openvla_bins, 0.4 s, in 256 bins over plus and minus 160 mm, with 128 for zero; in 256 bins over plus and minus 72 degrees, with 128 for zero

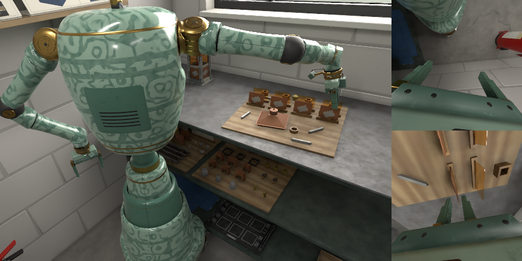R 588 -109 1109, 29 88 39, 52 -48 70, 24. L -531 196 1323, 5 84 55, -83 34 -44, 110. Base. Camera 1497, -6 -84 -54

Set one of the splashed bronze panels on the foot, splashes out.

129 134 132 128 128 128 55 128 128 128 128 128 128 255 128 128 128
